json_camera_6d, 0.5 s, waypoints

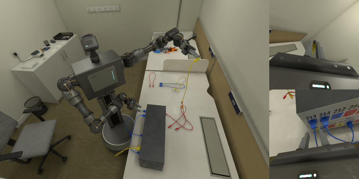R 46 179 1173, 76 54 35, -19 71 -68, 34. L 406 -214 814, 41 73 -54, -76 -6 -65, 13. Base. Camera 1127, -9 -70 -71
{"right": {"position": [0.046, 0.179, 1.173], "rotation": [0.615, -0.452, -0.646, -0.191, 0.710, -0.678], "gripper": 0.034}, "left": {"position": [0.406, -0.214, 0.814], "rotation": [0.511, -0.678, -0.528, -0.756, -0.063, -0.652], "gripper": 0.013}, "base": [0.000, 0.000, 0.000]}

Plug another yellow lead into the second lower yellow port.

{"right": {"position": [0.046, 0.180, 1.173], "rotation": [0.617, -0.453, -0.644, -0.190, 0.709, -0.680], "gripper": 0.034}, "left": {"position": [0.370, -0.279, 0.743], "rotation": [0.188, -0.747, -0.638, -0.904, 0.122, -0.410], "gripper": 0.000}, "base": [0.000, 0.000, 0.000]}
